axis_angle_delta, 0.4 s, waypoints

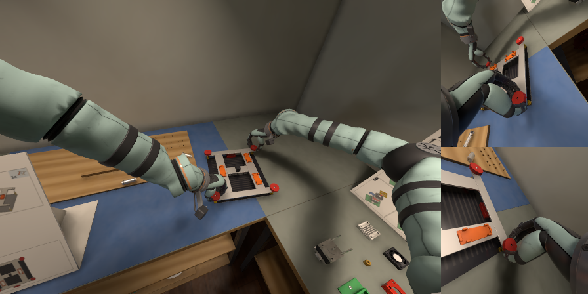R 640 -288 48, -1 -1 -100, 90 44 -1, 24, tips 12 22 104, 20 58 105, 5 59 105. L 437 -74 48, 1 1 -100, -50 87 0, 24, tips 14 -21 104, 20 -58 105, 5 -58 105. Base. Head -12 30. Camera 192 -20 482, 72 -18 -67, -20 -98 4

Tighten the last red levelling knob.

right position: 0.0 0.2 0.0; rotation: 0.00 -0.01 -1.00 47.1; gripper: 0.9; thumb: 0.2 1.4 -0.3; index: -0.1 -0.7 -0.1; middle: 0.0 -0.9 -0.2
left position: 0.0 0.0 0.0; rotation: 0.00 0.01 -1.00 47.8; gripper: 0.9; thumb: 0.0 -1.4 -0.3; index: -0.1 0.8 -0.2; middle: 0.0 0.7 -0.2
base: 0.0 0.0 0.0
